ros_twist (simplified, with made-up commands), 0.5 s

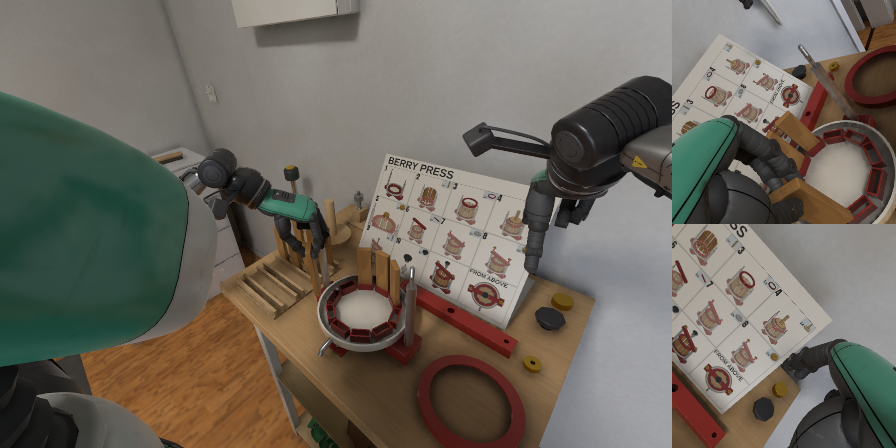R 559 -262 293, 0 0 -100, 100 -1 0, 96, tips 15 -12 123, 23 106 124, 6 106 125, -10 40 66, -21 39 60. L 492 95 219, 7 -11 -99, -48 87 -13, 5, tips 16 -36 123, 25 -55 125, 6 -56 124, -10 -42 56, -22 -41 51. Base. Camera 119 -205 580, 71 44 -54, 47 -88 -10

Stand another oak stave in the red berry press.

right_twist: {linear: {x: 0.000, y: 0.000, z: 0.000}, angular: {x: 0.00, y: 0.00, z: 0.00}}
right_gripper: {position: 0.096}
right_thumb: {thumb_x: 0.000, thumb_y: 0.000, thumb_z: 0.000}
right_index: {index_x: 0.000, index_y: 0.000, index_z: 0.000}
right_middle: {middle_x: 0.000, middle_y: 0.000, middle_z: 0.000}
right_ring: {ring_x: 0.000, ring_y: 0.000, ring_z: 0.000}
right_little: {little_x: 0.000, little_y: 0.000, little_z: 0.000}
left_twist: {linear: {x: 0.051, y: -0.216, z: -0.036}, angular: {x: -0.02, y: 0.00, z: -0.68}}
left_gripper: {position: 0.000}
left_thumb: {thumb_x: 0.000, thumb_y: 0.000, thumb_z: 0.000}
left_index: {index_x: 0.000, index_y: 0.000, index_z: 0.000}
left_middle: {middle_x: 0.000, middle_y: 0.000, middle_z: 0.000}
left_ring: {ring_x: 0.000, ring_y: 0.000, ring_z: 0.000}
left_little: {little_x: 0.000, little_y: 0.000, little_z: 0.000}
cmd_vel: {linear: {x: 0.000, y: 0.000}, angular: {z: 0.000}}
